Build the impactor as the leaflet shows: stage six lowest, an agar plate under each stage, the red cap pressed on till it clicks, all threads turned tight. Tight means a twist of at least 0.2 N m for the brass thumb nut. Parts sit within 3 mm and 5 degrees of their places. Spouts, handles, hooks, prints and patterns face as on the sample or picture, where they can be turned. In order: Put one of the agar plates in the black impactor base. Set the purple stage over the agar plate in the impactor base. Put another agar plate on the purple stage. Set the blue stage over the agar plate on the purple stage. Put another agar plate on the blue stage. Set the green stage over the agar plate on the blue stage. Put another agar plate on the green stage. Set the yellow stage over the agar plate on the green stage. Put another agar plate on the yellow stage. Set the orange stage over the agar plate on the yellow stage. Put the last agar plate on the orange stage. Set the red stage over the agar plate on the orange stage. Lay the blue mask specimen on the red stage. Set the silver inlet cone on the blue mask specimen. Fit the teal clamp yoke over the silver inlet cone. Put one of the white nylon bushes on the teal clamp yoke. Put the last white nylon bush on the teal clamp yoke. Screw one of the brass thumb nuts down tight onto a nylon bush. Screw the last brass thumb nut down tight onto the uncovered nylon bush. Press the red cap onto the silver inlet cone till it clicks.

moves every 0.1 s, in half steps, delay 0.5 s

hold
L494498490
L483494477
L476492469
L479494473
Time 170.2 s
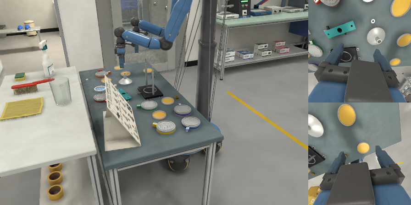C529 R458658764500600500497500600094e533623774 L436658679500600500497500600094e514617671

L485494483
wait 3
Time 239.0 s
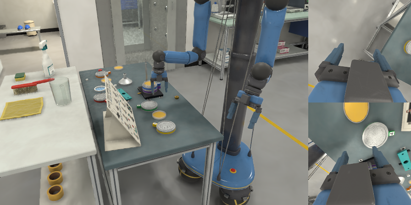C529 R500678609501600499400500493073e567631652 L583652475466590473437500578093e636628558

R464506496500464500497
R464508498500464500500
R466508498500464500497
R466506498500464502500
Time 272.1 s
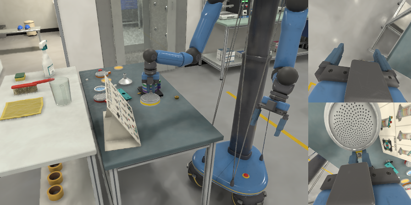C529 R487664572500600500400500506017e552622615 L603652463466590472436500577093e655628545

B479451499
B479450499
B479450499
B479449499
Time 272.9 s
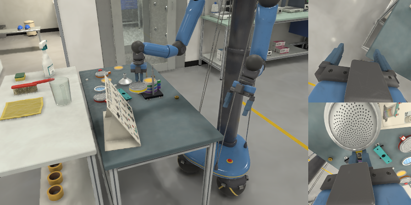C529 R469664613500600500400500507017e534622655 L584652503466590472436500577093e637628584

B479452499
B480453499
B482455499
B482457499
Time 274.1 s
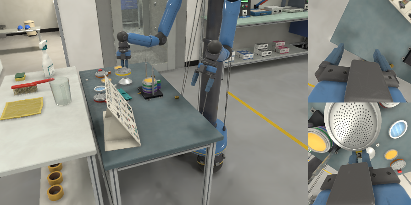C529 R440664676500600500400500508017e506622718 L554652565466590473437500578093e608628646

B495487500
B497492499
B498496500
hold
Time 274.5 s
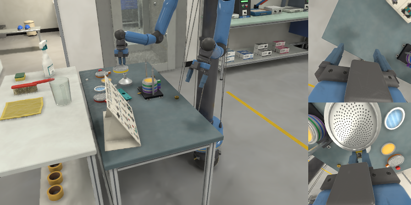C529 R435664688500600500400500508017e501622731 L548651577466590473437500578093e602628658

hold
hold
hold
hold
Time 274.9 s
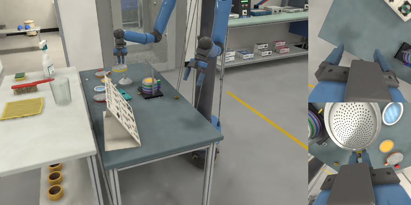C529 R433664694500600500400500508017e498622737 L546651582466590473438500578093e599628664

R504498504498502500500
R527500513498510500500
R551502525500520500500
R574502536500528500500
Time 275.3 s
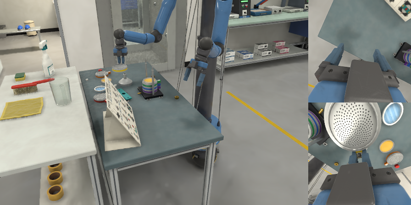C529 R433664693500600500400500508017e498622737 L547652581466590473437500578093e599628665

R588504542500534500500
R592506545500536498500
R590506543498536498500
R592506541498534498500
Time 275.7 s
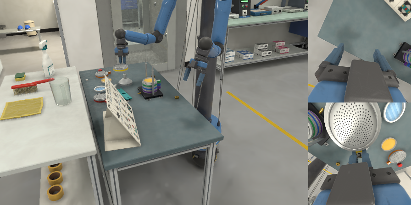C529 R437664695500600499401500514017e500623738 L546652582466590473437500578093e599628665

R594506541500534500500
R596506537500536500500
R598506529500536498500
R601506519500532498500
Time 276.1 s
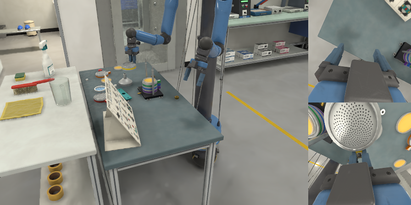C529 R455665704500600500408500539017e516629748 L547652582466590473437500578093e599628665

R600508507500530500500
R597508487498530500500
R595506469498528498500
R586506450498524498500
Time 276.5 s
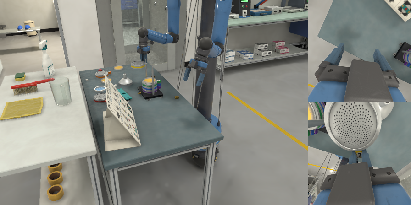C529 R476667713499600500422500562017e533631761 L546652582466590473437500578093e599628665

R575508434498520500500
R562506423498518500500
R552504415498516498500
R545504410500514498500
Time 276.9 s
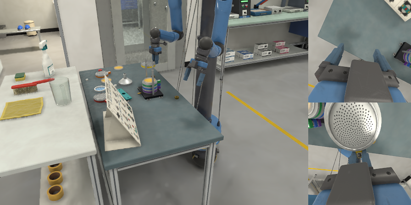C529 R499669713499600500439500579017e543628775 L547652582466590473437500578093e599628665

R537506404500514500500
R521506405498516500500
R502506414498518500500
R471504437498512500500
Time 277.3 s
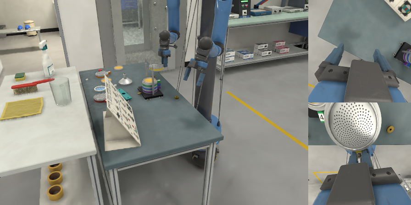C529 R514670699499600500451500587017e536629775 L546652582466590473437500578093e599628665

R444504463498506502500
R433504475
R433502477
R445500481
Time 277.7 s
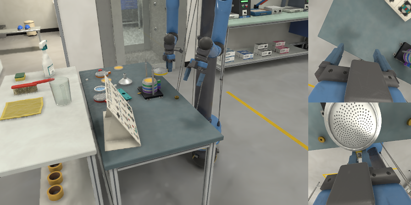C529 R521672679500600500462500593017e531631758 L547652582466590473437500578093e599628665

R461500486
R480500493
hold
hold
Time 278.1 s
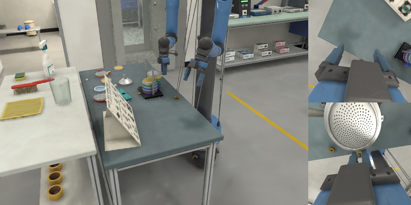C529 R509674670500600500467500594017e528630748 L546652582466590473437500578093e599628665

hold
R500498500
hold
R500498498
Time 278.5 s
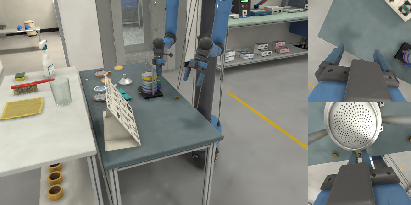C529 R502674668500600500467500594017e526629743 L546652582466590473437500578093e599628665

R500498498
hold
hold
R500512500
R500526500500502500500
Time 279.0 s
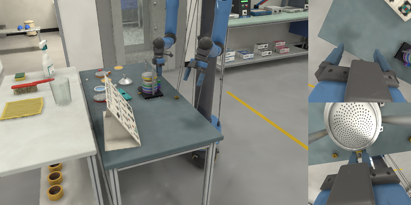C529 R502674668500600500467500594017e526629743 L546652582466590473437500578093e599628665

R500526502
R500520500
R500518500
R500516500
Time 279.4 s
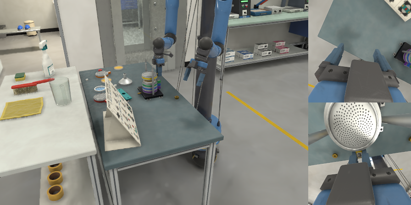C529 R502674667500600500467500594017e526629743 L546652582466590473437500578093e599628665

hold
R500500500
hold
hold
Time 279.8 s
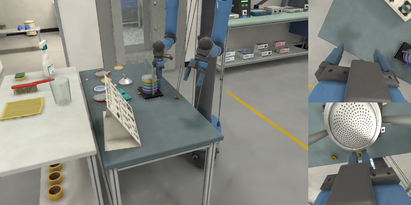C529 R502680667500600500467500595017e526629743 L546652582466590473437500578093e599628665

R500500500500500500517
hold
hold
hold
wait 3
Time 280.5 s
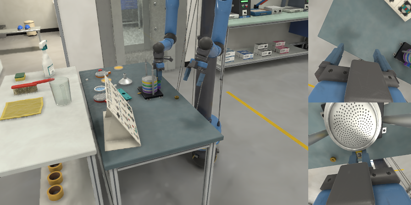C529 R502682667500600500467500595017e526629743 L547652582466590473437500578093e599628665

hold
hold
hold
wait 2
R514480505
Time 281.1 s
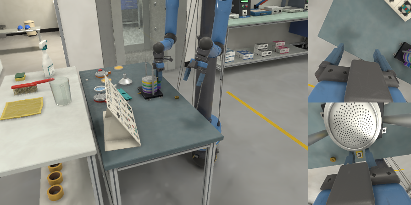C529 R502682667500600500467500595034e526629743 L547652582466590473437500578093e599628665

R525460513
R517456529500498502500
R502462546500494502540
R479472561500494502540
R459484570500494504540
R448494577500494504540
R444498579498494504540
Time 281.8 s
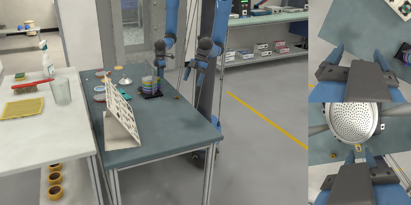C529 R505676669500600500467500594034e527630745 L546652582466590473437500578093e599628665

R440500581498494504540
R436502583500494504529
R436504583500494504500
R434504581500494504500
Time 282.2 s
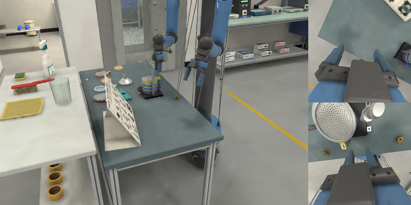C529 R497671685497600499462500593051e530631757 L546652582466590473437500578093e599628665

R432506582500494504500
R432508582500494504500
R432508582498494504500
R432508580498494504500
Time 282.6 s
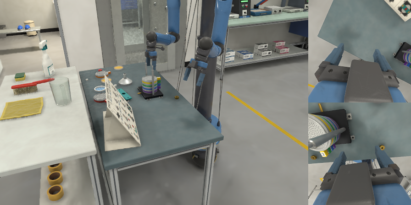C529 R485671701495600497458500591094e534631764 L547652582466590473437500578093e599628665

R432510580500494504500
R430512582500494504500
R430510582500494504500
R430510580500494504500
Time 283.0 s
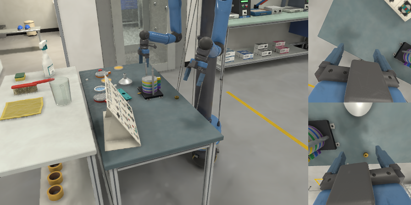C529 R471673719493600496454501589094e540630765 L547652582466590473437500578093e599628665

R428512580500496504500
R428514580500496504500
R430514580498494504500
R430514580498494504500
